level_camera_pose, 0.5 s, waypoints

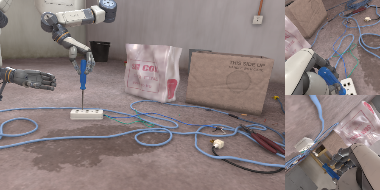R -380 207 788, 83 -3 -56, 54 28 79, 50, tips 15 14 124, 21 79 125, 4 79 125, -12 80 122, -27 82 109. L -225 135 787, 16 96 -23, -95 9 -31, 10, tips 15 -34 123, 21 -57 126, 3 -61 125, -13 -52 122, -28 -55 109. Camera 329, 2 26 96, 100 -7 0
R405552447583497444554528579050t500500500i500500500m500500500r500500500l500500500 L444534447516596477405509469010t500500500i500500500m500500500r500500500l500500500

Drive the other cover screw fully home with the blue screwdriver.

R405552447583497444555528579050 L443535447516596477405509469001t502470486i499514494m501516492l500499500
